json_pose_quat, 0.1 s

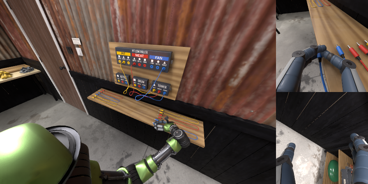R 383 -245 737, 85 -24 -47, 23 -63 74, 126, tips 0 -75 146, 12 74 147, -12 74 147. L 591 126 889, 20 86 -46, 96 -28 -10, 0, tips 0 5 142, 12 1 142, -12 -14 148. Base. Head 27 34. Camera 111 40 1515, 73 38 -57, 46 -89 0
{"right": {"position": [0.383, -0.245, 0.737], "rotation": [0.307, 0.803, 0.300, 0.414], "gripper": 0.126, "thumb": [0.000, -0.075, 0.146], "index": [0.012, 0.074, 0.147], "middle": [-0.012, 0.074, 0.147]}, "left": {"position": [0.591, 0.126, 0.889], "rotation": [0.346, -0.699, -0.492, -0.388], "gripper": 0.000, "thumb": [0.000, 0.005, 0.142], "index": [0.012, 0.001, 0.142], "middle": [-0.012, -0.014, 0.148]}, "base": [0.000, 0.000, 0.000], "head": [0.478, 0.600]}

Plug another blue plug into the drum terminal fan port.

{"left": {"position": [0.579, 0.147, 0.913], "rotation": [0.321, -0.718, -0.445, -0.429], "thumb": [0.000, -0.014, 0.131], "index": [0.012, 0.014, 0.135], "middle": [-0.012, 0.017, 0.131]}}
